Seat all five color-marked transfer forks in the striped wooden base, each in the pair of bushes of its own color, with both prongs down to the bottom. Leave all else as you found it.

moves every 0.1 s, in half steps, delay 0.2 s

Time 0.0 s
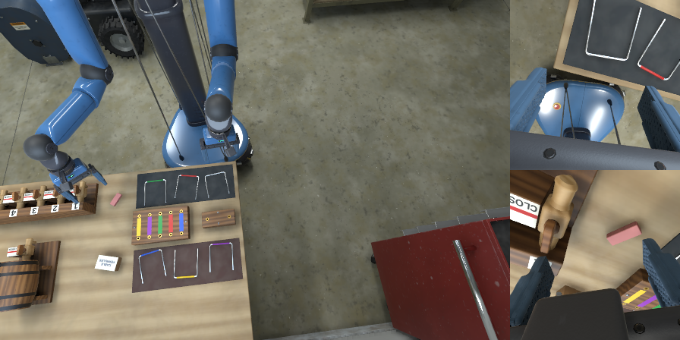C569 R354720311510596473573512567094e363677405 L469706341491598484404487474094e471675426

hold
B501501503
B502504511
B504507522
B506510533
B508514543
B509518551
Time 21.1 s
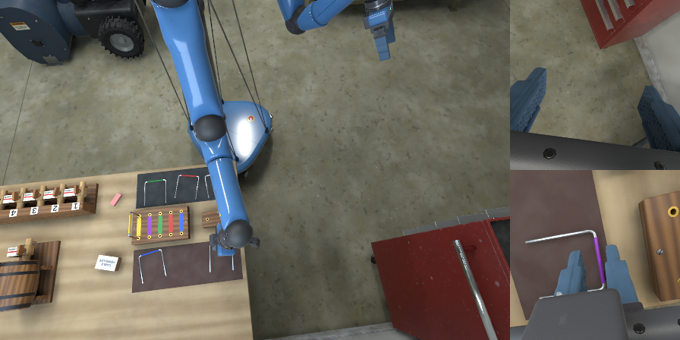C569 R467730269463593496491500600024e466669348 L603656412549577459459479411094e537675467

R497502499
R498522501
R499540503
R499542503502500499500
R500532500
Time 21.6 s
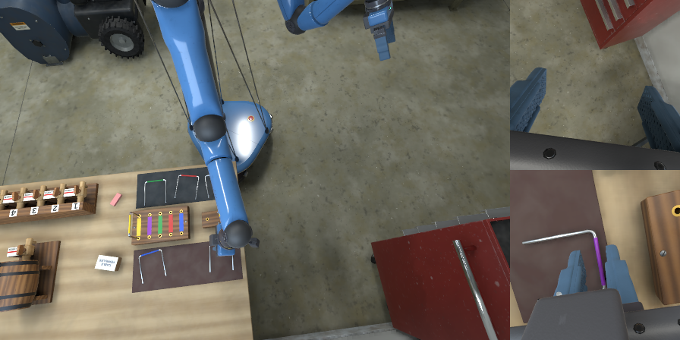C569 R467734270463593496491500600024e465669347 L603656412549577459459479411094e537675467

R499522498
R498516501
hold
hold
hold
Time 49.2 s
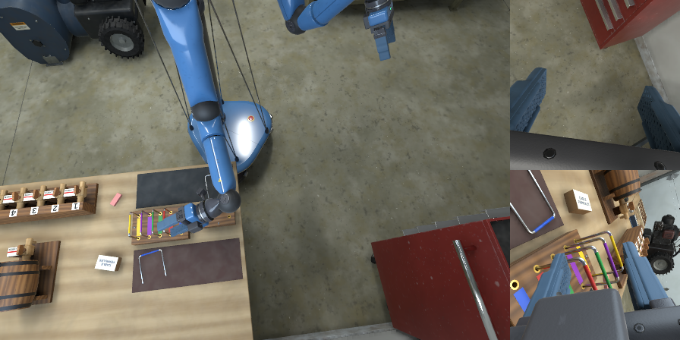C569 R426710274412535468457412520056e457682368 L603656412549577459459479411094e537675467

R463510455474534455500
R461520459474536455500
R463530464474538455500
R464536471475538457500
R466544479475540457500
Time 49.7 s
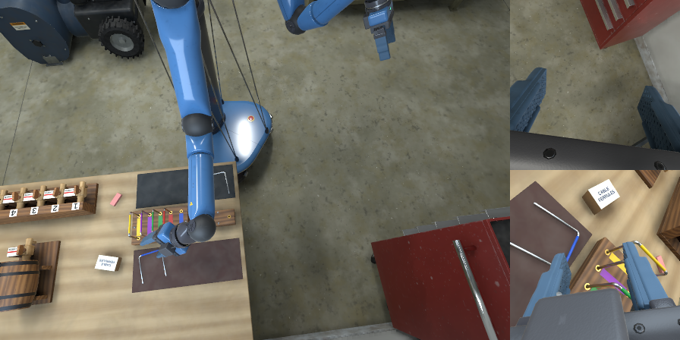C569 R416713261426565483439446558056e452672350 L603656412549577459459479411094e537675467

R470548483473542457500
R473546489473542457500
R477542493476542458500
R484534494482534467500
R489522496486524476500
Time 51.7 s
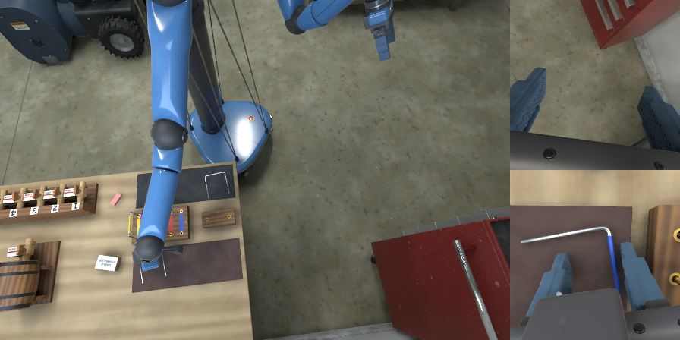C569 R406740256464592488468500595052e438662339 L603656412549577459459479411094e537675467

R500502500500500500460
R500502500500500500460
R500502500500500500460
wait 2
R498504501500500500462
hold
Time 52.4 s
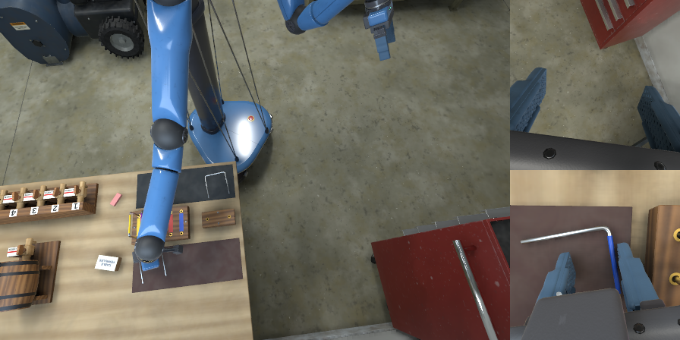C569 R406740256464592488468500595031e438662339 L603656412549577459459479411094e537675467

hold
R500502500
hold
hold
hold
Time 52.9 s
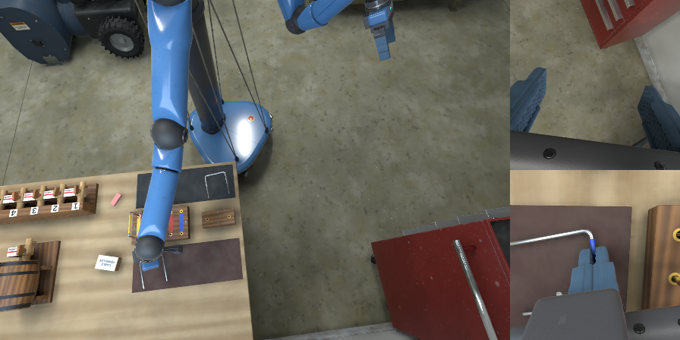C569 R406740256464592488468500595003e438662339 L603656412549577459459479411094e537675467

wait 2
R500484500503496505500
R501460502509488514500
R507432506516478525500
R512416512524468537500
R519410517528464544500
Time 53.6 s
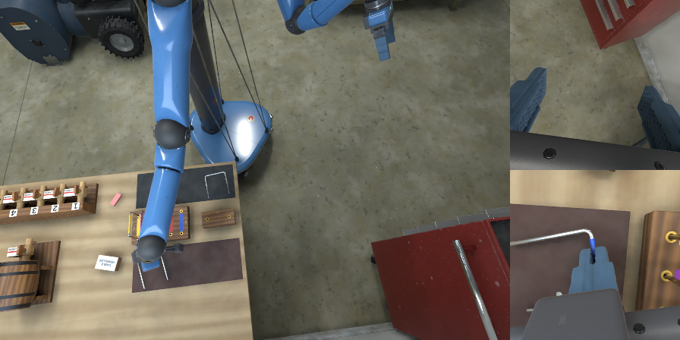C569 R407732256456589490460490591003e441664341 L603656411549577459459479411094e538675467

R526410523527464547500
R532416529527464547500
R538424533529464546500
R546430540529464546500
R551436547529464546500
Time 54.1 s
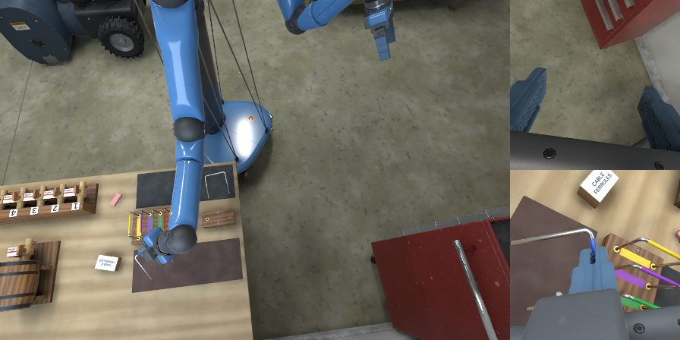C569 R415709263426566489444449565003e452672350 L603656412549577459459479411094e538675467

R558448552529464546500
R562462557529464546500
R560484562527462547500
R556508562526462545500
R537534549529464546500
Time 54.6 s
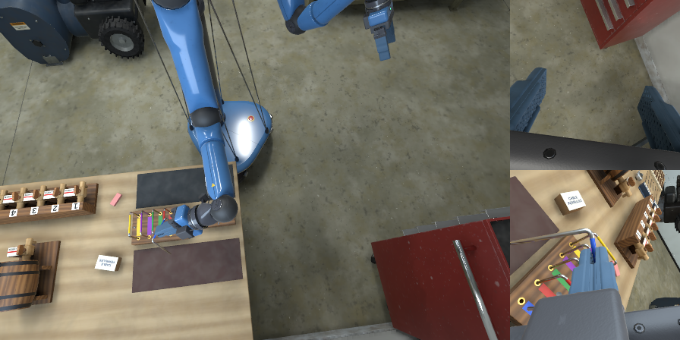C569 R430697278411536473457414529003e459683370 L603656412549577459459479411094e537675467

R515554533528464544500
R501554515522470536500
R494540505514478524500
R494522501508488512500
hold
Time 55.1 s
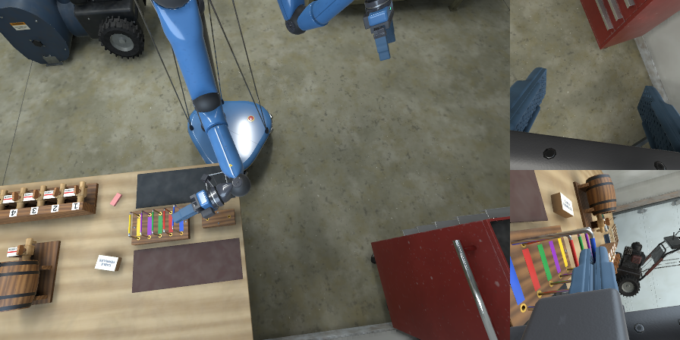C569 R435708286413512452487401500004e455689387 L603656412549577459459479411094e537675467

hold
hold
R498502501
R497506499
R497506499
R500506500
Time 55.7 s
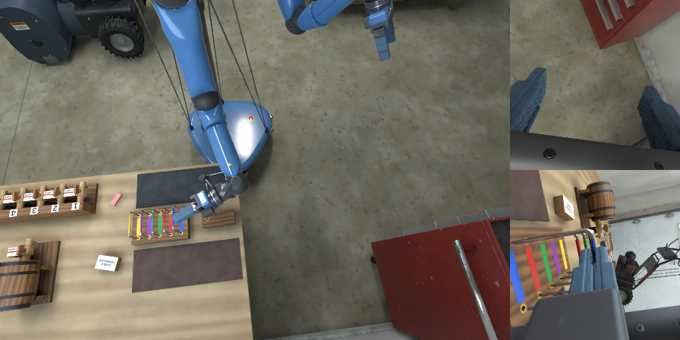C569 R434710286414511450488401498004e455689388 L603656412549577459459479411094e537675467

R501506502
R500506500
R500506500
R500506500
hold
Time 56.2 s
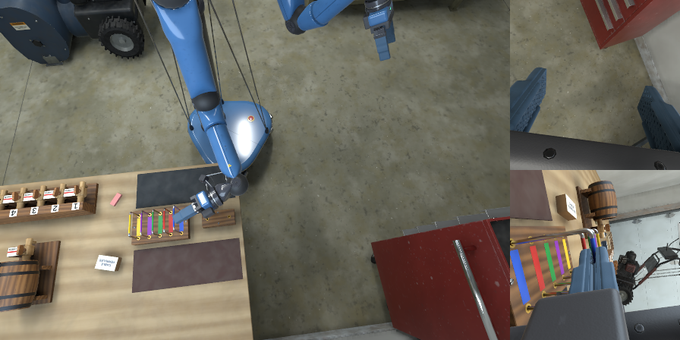C569 R434712285414511450488401498004e455689387 L603656412549577459459479411094e537675467

hold
hold
R500506500
R500514500
R500516500
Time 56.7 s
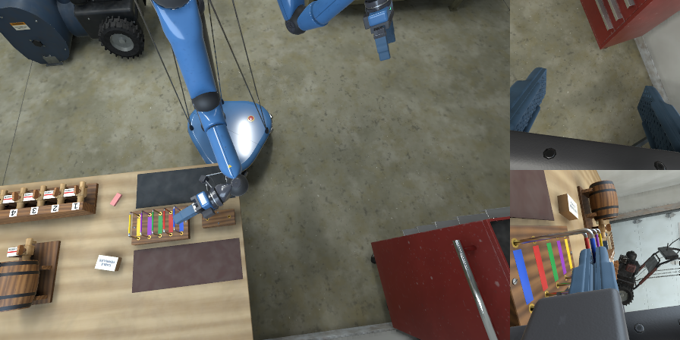C569 R434713285414511450488401498004e455689387 L603656412549577459459479411094e537675467

R500514500
R500512500
R500508500
hold
hold
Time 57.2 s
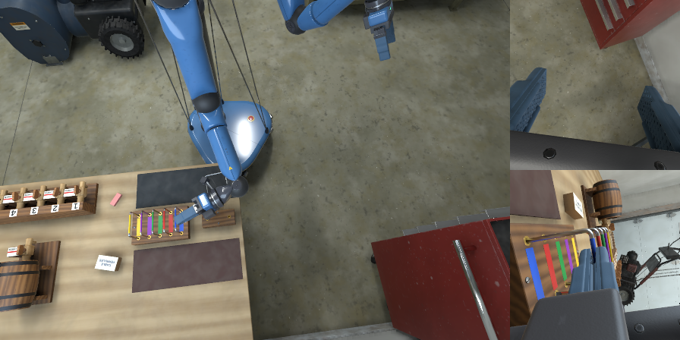C569 R434716285414511450488401499004e456688386 L603656412549577459459479411094e537675467

hold
R498504501502500499536
hold
hold
hold
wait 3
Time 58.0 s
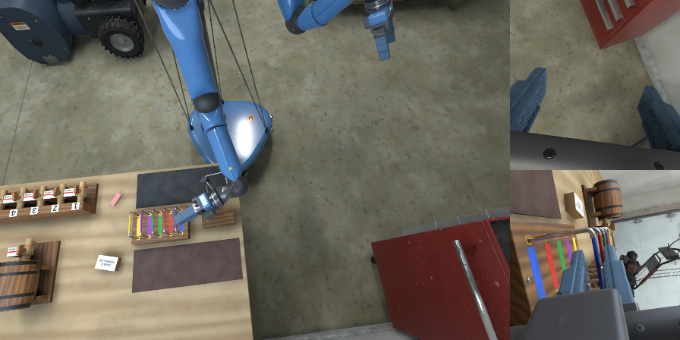C569 R434717285414511450488401498033e456688386 L603656412549577459459479411094e537675467

hold
R503498501
R512498507
R525494515
R538482524
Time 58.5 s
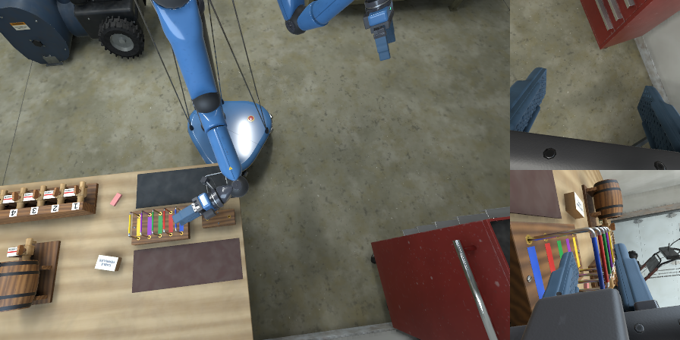C569 R435717286414511450488401498040e456688386 L603656412549577459459479411094e537675467

R549466528
R549452528
R541446527
R529452519
R518462509
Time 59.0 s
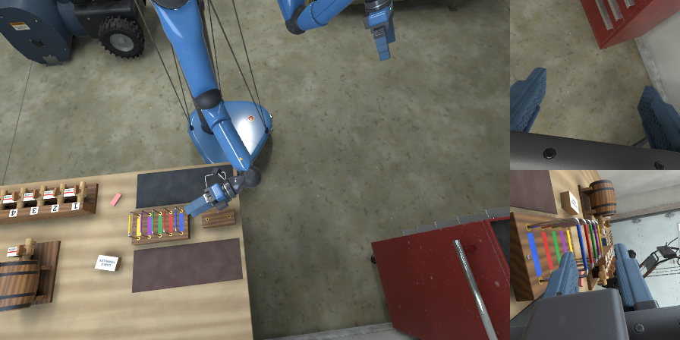C569 R447707293414512450488401498040e457689390 L603656412549577459459479411094e537675467

R508480503
R503494501
hold
hold
hold
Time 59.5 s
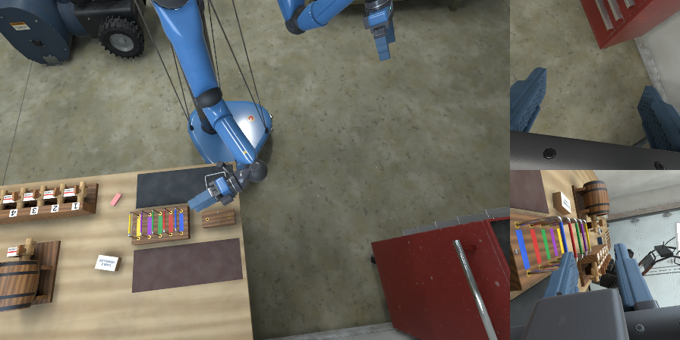C569 R450702294414512450488401498040e457689391 L603656412549577459459479411094e537675467

hold
hold
hold
hold
hold
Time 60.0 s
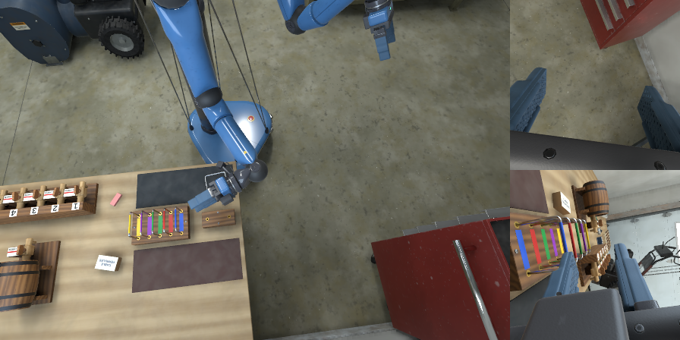C569 R450702294414511450488401498040e457689391 L603656412549577459459479411094e537675467

done
